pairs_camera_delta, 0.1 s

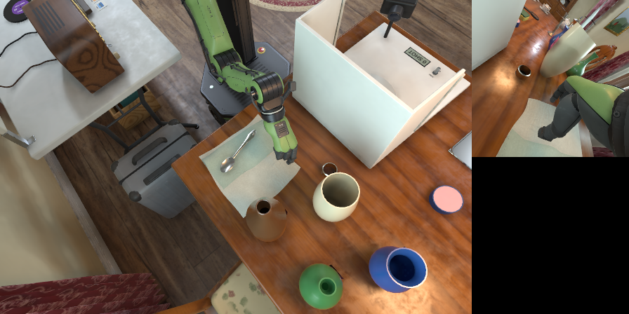R 141 -18 961, 0 42 91, 45 81 -38, 40, tips 15 9 125, 15 85 126, 6 43 74, -10 41 66. Camera 983, -14 -36 -92

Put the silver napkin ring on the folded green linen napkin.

position x=+52 y=+9 z=-8 rotation rx=+3.8 ry=+6.7 rz=+0.1 grip=-3 thumb thumb_x=+0 thumb_y=-1 thumb_z=+0 index index_x=+0 index_y=+0 index_z=-1 middle middle_x=+1 middle_y=+0 middle_z=+0 ring ring_x=+0 ring_y=+0 ring_z=+0
